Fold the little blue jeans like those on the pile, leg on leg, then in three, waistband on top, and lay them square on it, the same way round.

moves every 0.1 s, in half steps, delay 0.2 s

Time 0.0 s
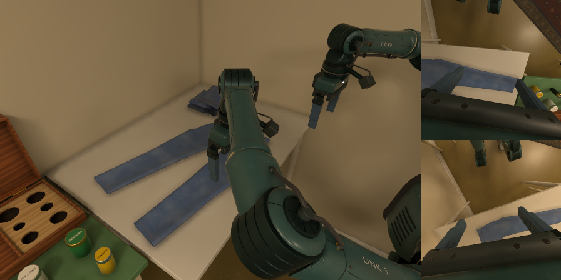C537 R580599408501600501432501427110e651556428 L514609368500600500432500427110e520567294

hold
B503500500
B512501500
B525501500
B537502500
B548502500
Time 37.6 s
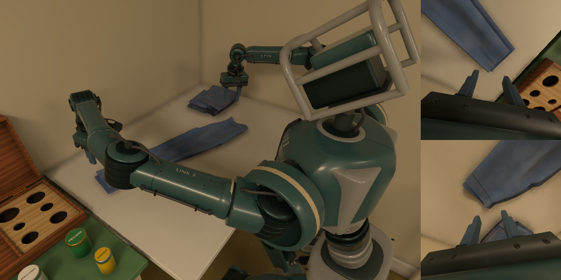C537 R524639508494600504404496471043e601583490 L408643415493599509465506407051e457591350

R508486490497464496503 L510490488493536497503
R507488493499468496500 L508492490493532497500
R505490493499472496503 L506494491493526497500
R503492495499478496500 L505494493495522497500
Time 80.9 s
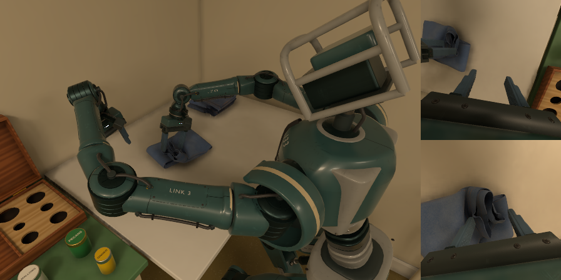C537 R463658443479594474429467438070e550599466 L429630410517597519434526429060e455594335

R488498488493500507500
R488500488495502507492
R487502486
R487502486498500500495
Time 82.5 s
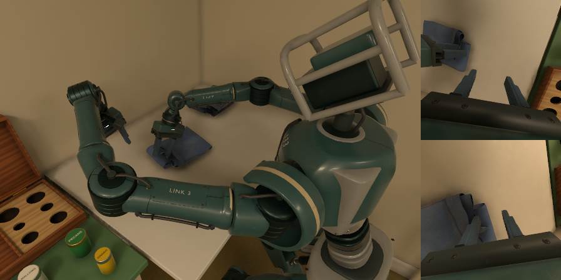C537 R455658434471590468431457441047e546603460 L429630410517597519434526429060e455594335

R500496498
R498490498
R495482497
R495474495
R499466494502500498500
R503460495505500495503
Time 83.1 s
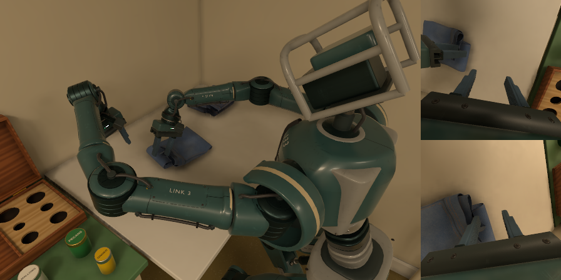C537 R454656434471590468431457441047e545602460 L429630410517597519434526429060e455594335

R509460496507500495500
R518460499507500495505
R527462503509500492500
R529464505509500492505
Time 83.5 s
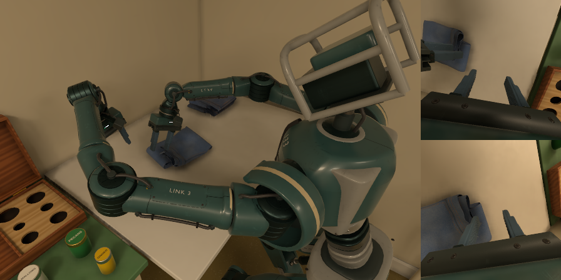C537 R455648432474592472430462440054e545595458 L429630410517597519434526429060e455594335

R533466502509500492500
R535468503508500490505
R534468506508500490500
R534470506508500490505
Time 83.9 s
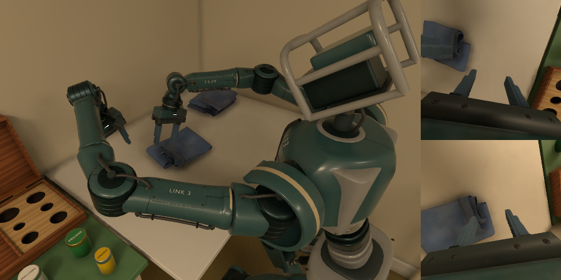C537 R461641433478595477428468438060e547590460 L429630410517597519434526429060e455594335

R530474507507500493500
R525480505507500495505
R517488503
R511492502504500497500
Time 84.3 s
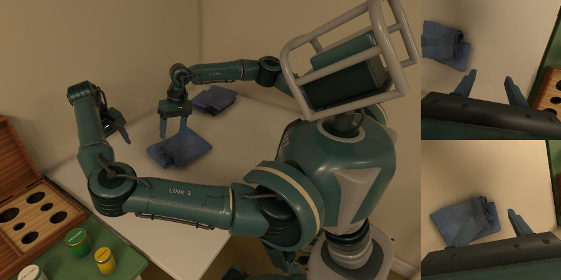C537 R468634435484597483427477436074e551584462 L429630410517597519434526429060e455594335

hold
R502498500500500498500
R500500500e502494498
hold
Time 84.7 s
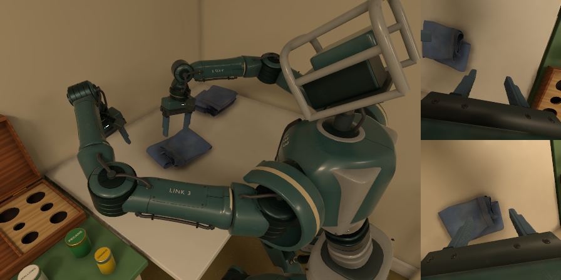C537 R470633435486598486426480436075e551582462 L429630410517597519434526429060e455594335

hold
hold
B501497500
B504491500
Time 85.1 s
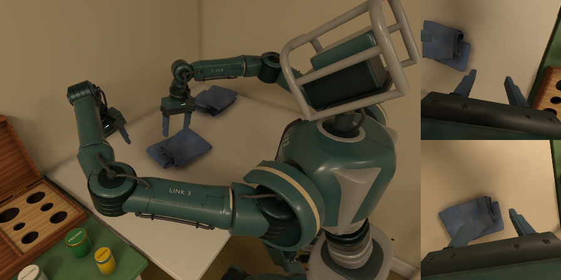C537 R470633435486598485426480436075e551582462 L429630410517597519434526429060e455594335

B507484500
B509478500
B511473500
B513469501
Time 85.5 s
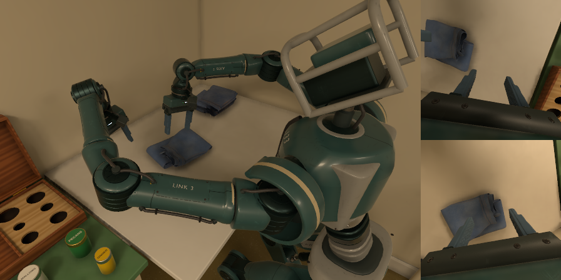C537 R472633441486598485426480436075e553582467 L431630416517597519434526429060e457594341

B515466501
B516465500
B516464500
B515464500
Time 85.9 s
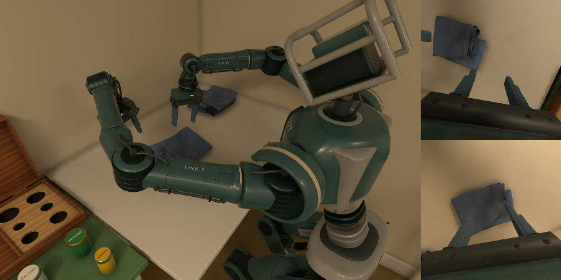C537 R477633455486598485426480436075e558582482 L436630430517597519434526429060e462594355

B514465500
B513469500
B512473500
B510478501
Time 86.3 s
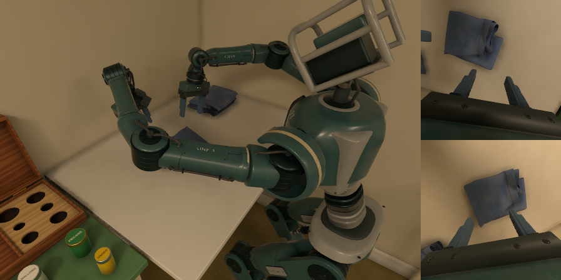C537 R483633470486598485426479436075e564582496 L442630444517597519434525429060e467594370

B507484500
B504490500
hold
hold
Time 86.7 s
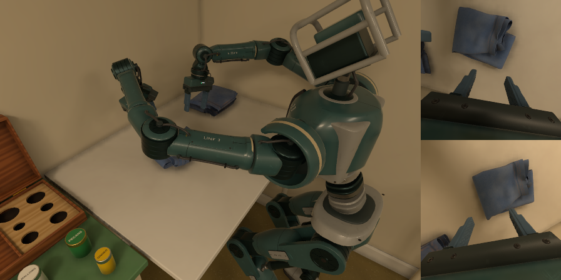C537 R485633477486598485426479436075e566582503 L444630452517597519434525429060e470594376

hold
hold
hold
R500502500500500500496 L502504498500500500503
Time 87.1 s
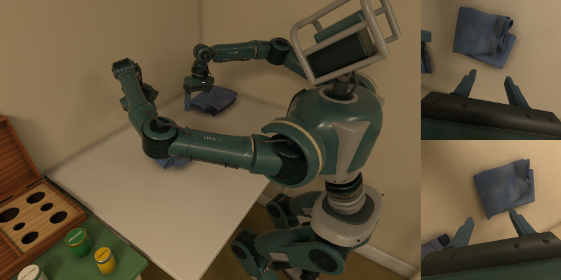C537 R485633477486598485426480435075e566582504 L444630452517597519434526429060e470594377

R502506498500500500492 L503508495500500500507
R501512496498500502500 L507514493
R503518495498502502496 L510520488500502500503
R505526493499502504500 L513528483
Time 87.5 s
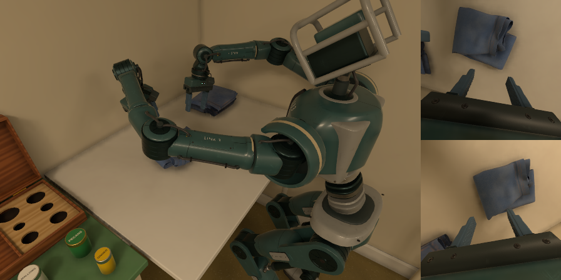C537 R485633477486598485426479435067e566582504 L445631451517597519434526429067e470594376

R504532491497502505500 L517536481502502498500
R504536491497502505500 L518542478502504498500
R504538491497502505500 L518546478
R504542491497502507500 L518546478502502498500
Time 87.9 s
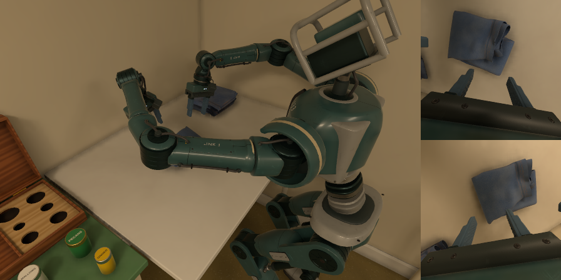C537 R486639476483597483426476437063e568584507 L448637448518596519433526430070e470597371

R504544491497502507500 L519548480502502498500
R502544491497502505500 L517548484502504498500
R500546492497502505500 L516550487
R499548494497502505500 L512552490500502500500
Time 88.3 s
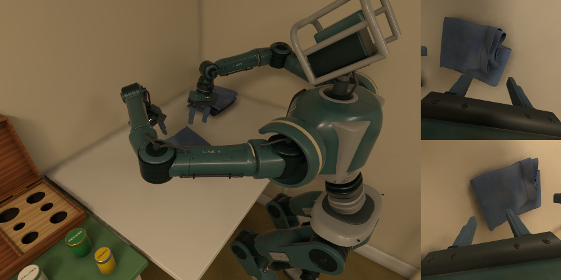C537 R487649473478596481426471439063e570589511 L452649443520596520432528432070e470603363

R501550494 L509552492
R499550496 L507550497
R499546496 L506546499
R497538496 L506538501
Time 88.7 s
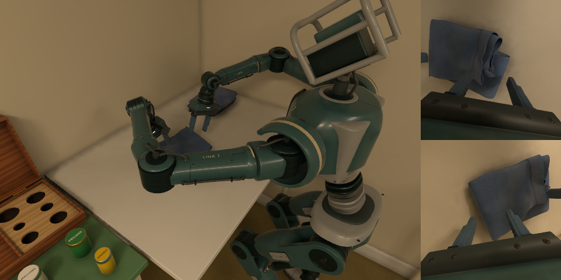C537 R487658472476595480426469440063e570593512 L454658441520596520431528433070e470606361

R500530498 L504530499
R500520498 L502520500
R500512500 L500512500
R500506500
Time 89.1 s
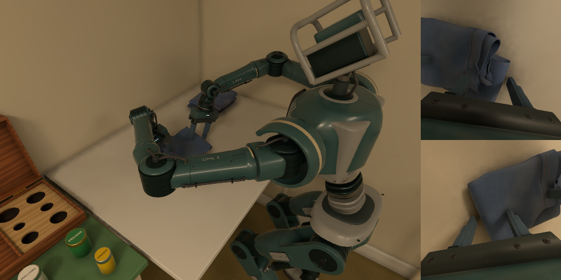C537 R487665472476595480426469440063e568597512 L455665441520596520431528433070e471609360

L500502500
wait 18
R498502500 L500504502
R498506498
R498508498 L500506500
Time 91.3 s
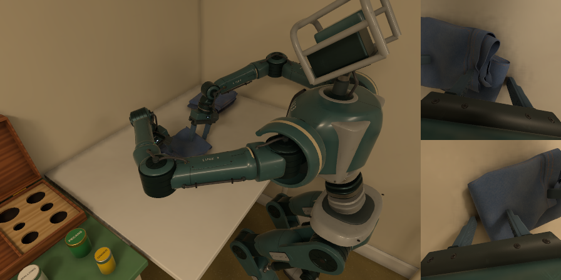C537 R487667472476595480427469440063e568598512 L456666442520596520431528433070e471609360

R498508498 L500506500
R498508498
R498510498 L502504500
L500506500
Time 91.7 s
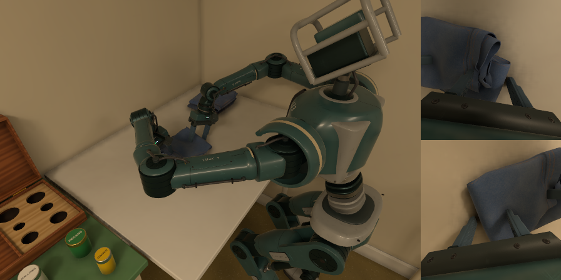C537 R487668471476595480427469440063e568599511 L456667442520596520431528433070e471609360

R498508498 L500508500
hold
hold
R497508496496500503500 L500508502502500498500
R495506497497500505496 L503508504503500495495
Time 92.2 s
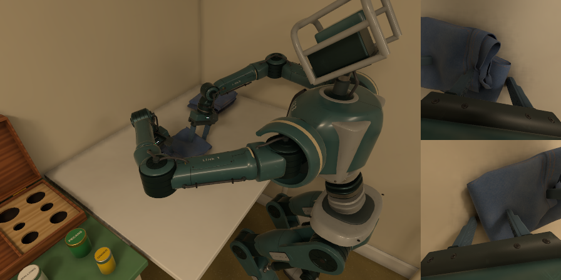C537 R487668471476595481426470440063e567599511 L456667442520596520431528433070e471610360

R495508495495500505500 L505508505503500495500
R493508493493500507492 L505506507505502495494
R493506493493500507500 L508506509505502493500
R493506493493500507496 L505506507507500493492
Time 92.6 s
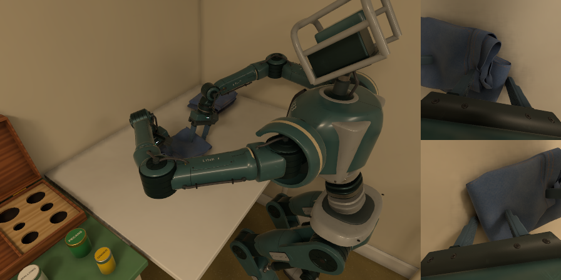C537 R486668471474594479427466440055e568599512 L457667442522595522432531434060e471610360

R493506493493500507500 L506506509507500493500
R493504495492500510492 L505506507507500493497
R491506494492500510500 L507506507507502493500
R493504495492500510497 L507506507509500492493
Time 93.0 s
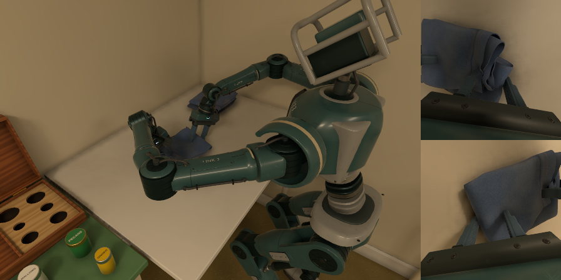C537 R486668470470592476429462442047e569600513 L457667443526593525433536435050e471611360

R493504495492500510500 L508506509508500490500
R493504495492500512495 L505504507510500488496
R493504495492500510500 L508506509512502488500
R493504495495500505496 L508506509514502487493
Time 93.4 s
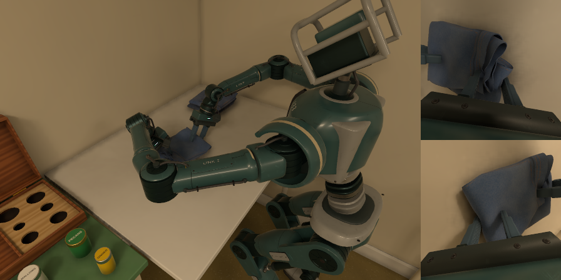C537 R485667469464589471431454444037e572602515 L458667444531590530436543437041e471612359

R493502495 L510506510513500485500
R493500495498500502495 L507504507515500483495
R493500497 L507504507513500485500
R495502497500500500496 L505504507510500490494
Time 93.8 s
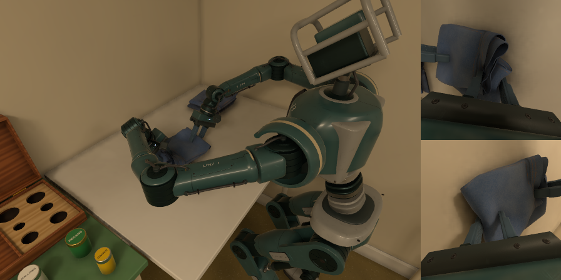C537 R484667469461587468433450445029e572604516 L459667445540583539441556442031e472614357

R495502497 L508502509507502493500
R495502497500500500490 L507500507504502497490
R495502497
L505506503500500500493
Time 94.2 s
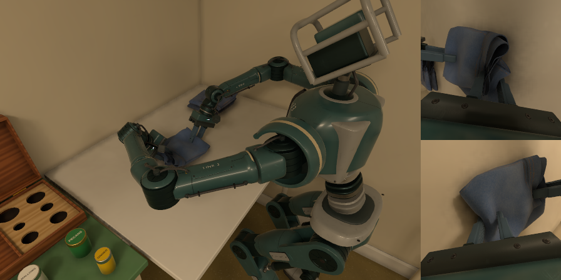C537 R483667468461587469433450445022e572604516 L460667445544579543443561445023e472616357

R498506498 L503506504
R498506498500500500497 L503506504
hold
R498506498
hold
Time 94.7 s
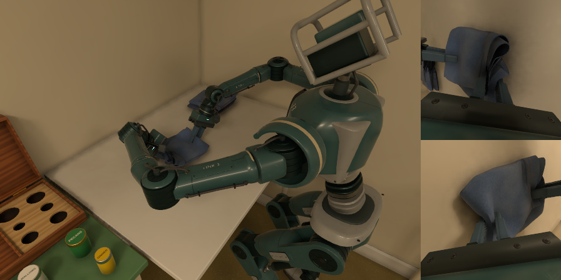C537 R482667468461586469433450445018e572604515 L460666446544579543443561445020e472616357

R498508498 L505508503
hold
R498506498500500498491 L503506504500500498490
hold
R498506498 L503508504
R500510498
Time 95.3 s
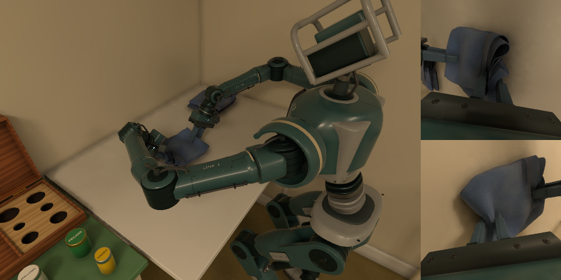C537 R482667468461587469433450445017e571604515 L460666446544579543443562445018e472616357

R500510498500500500493 L505508503500500500491
R500510498500500500493
R500510500500500498500
L502508502
hold
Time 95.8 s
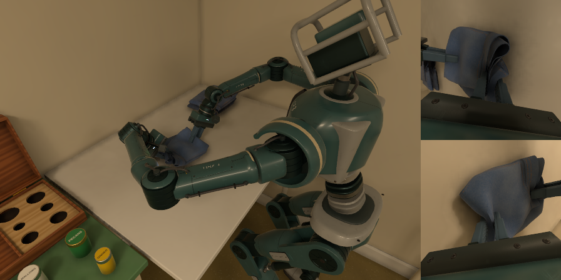C537 R482667468460586469433449445015e571604515 L460666446544579543444562445018e472616357

hold
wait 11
R500504500 L503504504
R500500500 L503498504
R500490500 L503488504
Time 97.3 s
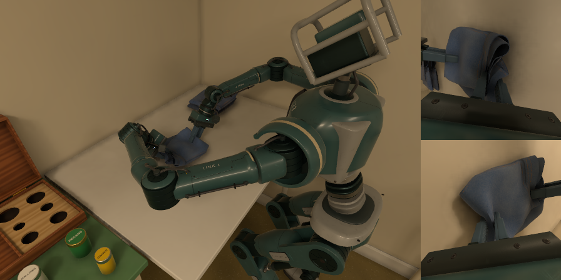C537 R482667468461586468433450445015e571604515 L460666446544579544444562445018e472616357

R500480502502500498500 L503478506
R501468504502500498500 L503466506
R499460504 L501458506
R499458504500500498500 L501458506500500500500
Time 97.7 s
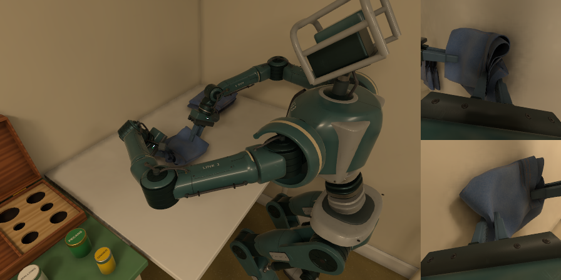C537 R482664468462587469433451445014e571602515 L460663446544579543444561445018e472614357

R499458504502500498500 L501458506
R501458504502500498500 L501456504
R500458502 L498456502
R501462504 L500462502500500498500
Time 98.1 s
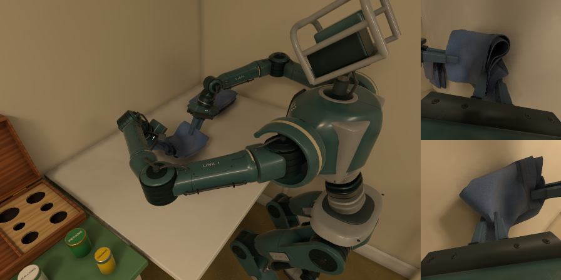C537 R482657469463588469432452445014e572598515 L461656447544579543443561445018e471612358

R501468504502500498500 L501470504
R500478502 L500478502
R500486500 L500486502
L500494500
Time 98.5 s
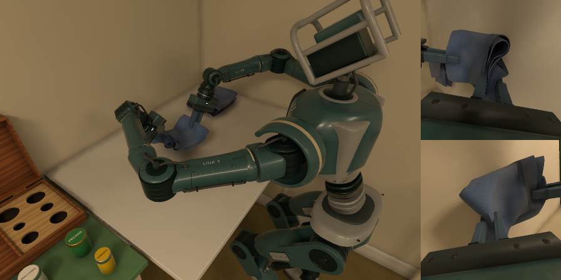C537 R482649469464588470431453444014e572595515 L461648448544579542444561445018e471610359

hold
R500500500
hold
hold
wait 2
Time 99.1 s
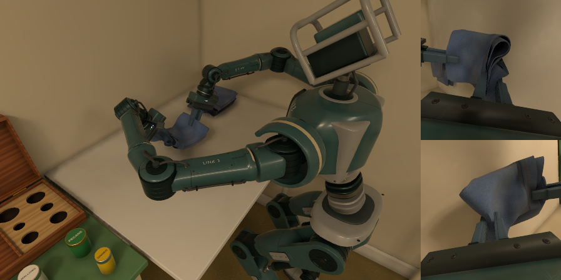C537 R482647469465589470431454444014e572594514 L461646448544579542444561445018e471610359

R501498504 L500498502
R501496506 L499496506
R501494514502500500500 L500494512
R501492518 L501492518502500502500
R501490526504498499500 L503490524502498502500
R502488532506498497500 L503486528502498502500
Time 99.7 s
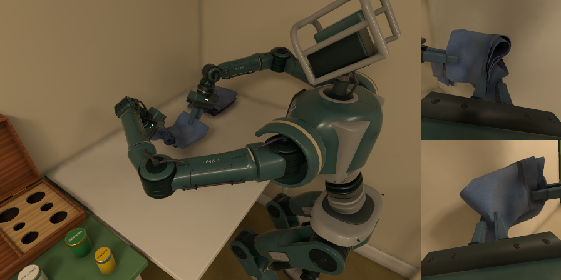C537 R482646471465589471431454443014e572593515 L461646450544579542444561445018e471610360

R504484540506498497500 L505484536502496502500
R505482546506498497500 L504484542502496502500
R506482552507498497500 L505482550504496501500e496488533
R507482558509498496500 L506482554505496503500
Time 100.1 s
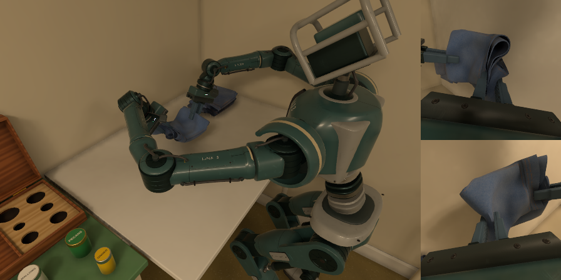C537 R483643480467591474431458441014e574592516 L461642458542579544444561444018e470609366

R508482564511498496500 L509482557505496503500
R509482568511496496500 L512484563503496504500
R509486569509496494500 L512484565503496504500
R511488569509496494500 L514488564505496503500
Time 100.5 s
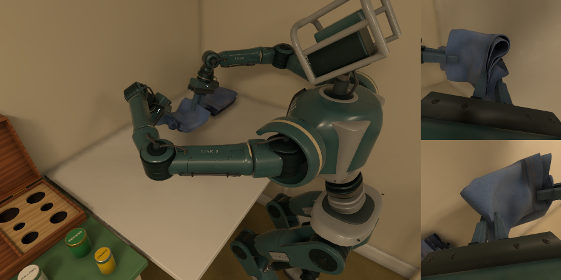C537 R484640493470593480432465436014e575590517 L463639470539579547444561445018e469606375

R513492567509498496500 L516494564504494501500
R515496568509498496500 L518496564502494502500
R517498570509496496500 L519496566503496504500
R519500570509496496500 L521498565503496504500
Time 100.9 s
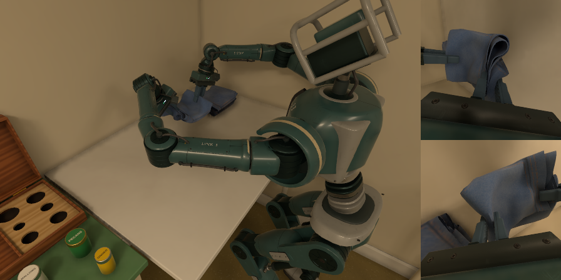C537 R486638505474595484432470433014e576589517 L466637482537578550445562444018e470606383

R521500569509498496500 L523500565502494502500
R521502569509498496500 L525500565502494502500
R523502569511496494500 L527500566505496503500
R525502568511496494500 L529500566505496503500
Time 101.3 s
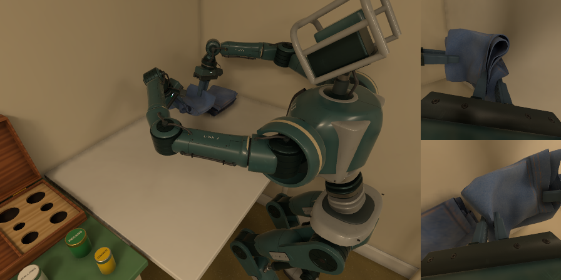C537 R491638522477597490433477429014e578590519 L471637497533579552445561443018e472605397

R529500566509498496500e509490506 L530498563502494502500e520488551
R531498567509498496500e514494508 L532498563502494502500
R531496565507498497500e514500508 L536496562503496504500
R533498565507496497500e514502510 L536496562502496502500
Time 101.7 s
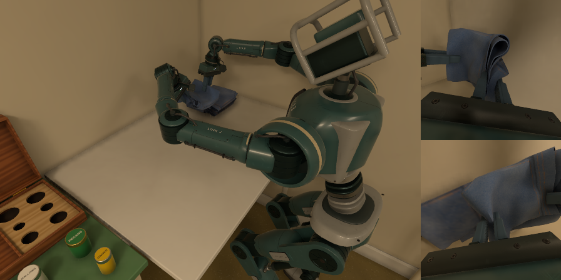C537 R496639536480598497434484426012e581589521 L477638511530578555446561442018e477603408

R534498563507496497500e514500510 L536496560502496502500
R534498563507498497500e514500508 L538498558502496502500
R536500560507498497500 L537500556502496502500
R536504560508498498500 L537504556502496502500
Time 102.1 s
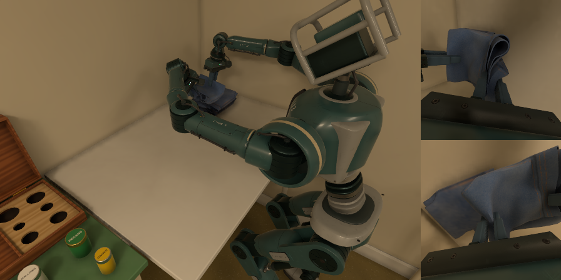C537 R502638547482598500436488424012e583590522 L484637523528578556446561442017e482602417

R535508554508498498500 L537506554502494502500
R533512553506498497500 L536510548
R529514545506498497500 L530514541500496502500
R526516538506498497500 L525518536
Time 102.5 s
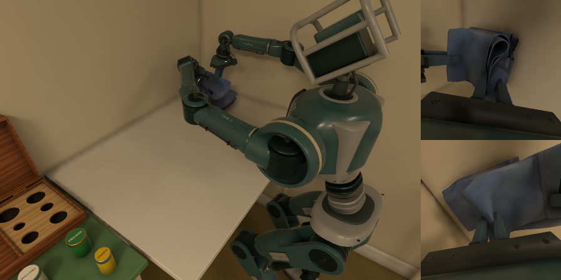C537 R509639560484599504436493423012e586590524 L492638534526578558447561441017e490602428

R522516532 L520516531
R517516527 L517516525502498500500
R514514522502500498500 L514512520
R511512516 L511510516
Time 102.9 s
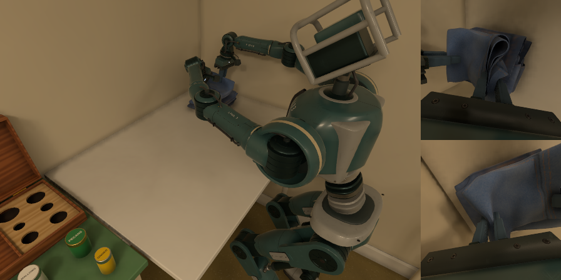C537 R514643567485599506437495422012e588592526 L497642542524578558447561441017e499603436

R506508511 L506506511
R503504507502498500500 L503504507
hold
R502498502502500500500
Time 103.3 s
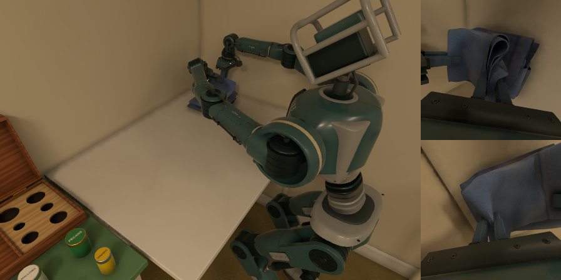C537 R516646571486599507438496422012e588594526 L499644545524578558447561441017e504605440

hold
hold
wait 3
L500498498
hold
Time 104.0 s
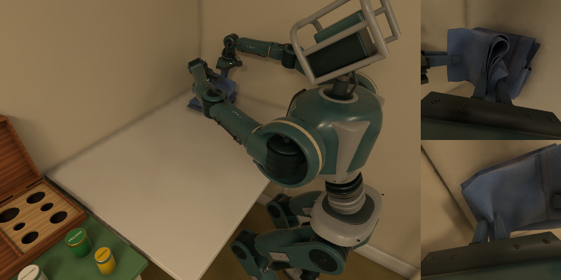C537 R516645571486599507438497422012e588594526 L500644545524578558447561441017e505605440

hold
L498498500
hold
R500500500
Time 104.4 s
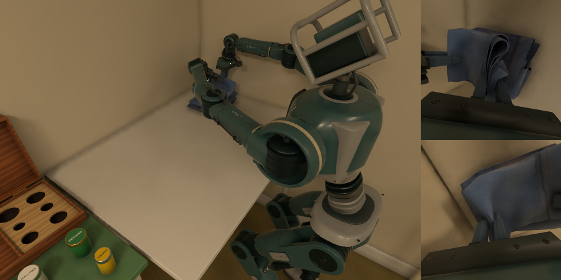C537 R516645571486599507438497422012e588594526 L500644545524578558447561441017e504605440

R500502500 L500500500
R500504500 L500504500
R500508500 L500510500
R500510500 L500512498
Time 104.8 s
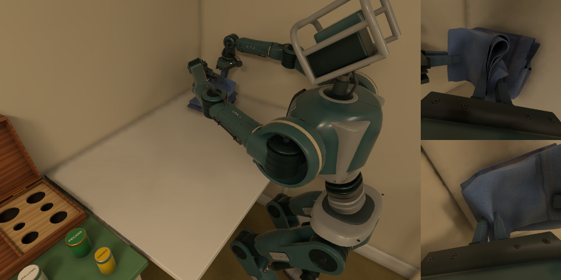C537 R516646571486599507438497422012e588594526 L499645545524578558447561441017e505605440

R500512500 L500512498
R502510500 L498510500
R502510502 L500510500
R500510502 L500510500
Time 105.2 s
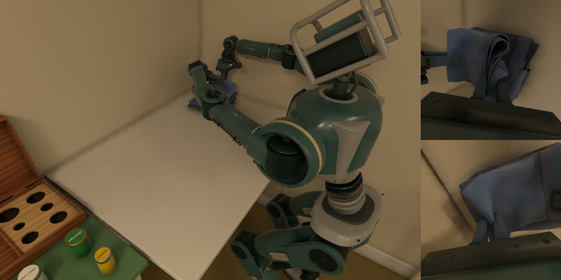C537 R516648571486599507438497422012e588595527 L500647545524578558448561441017e504606439

R500510500 L498512500
R500510500 L500512500
R502510500 L502510500
R500512500 L500512500
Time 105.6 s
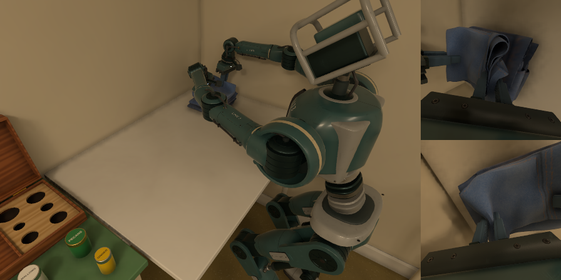C537 R516650571486599507438497422012e588596527 L499649545524578558447561441017e504607440

R500512500 L500512500500498498500
R500512498 L500512500
R500500500 L500500500500500500500
L500496500
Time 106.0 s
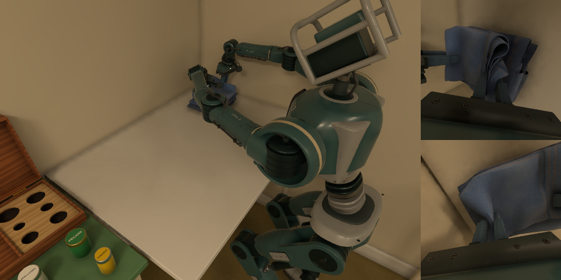C537 R517652571486599508438497422012e589597527 L499652545524577559448561440017e504608440

R498498498
hold
hold
hold
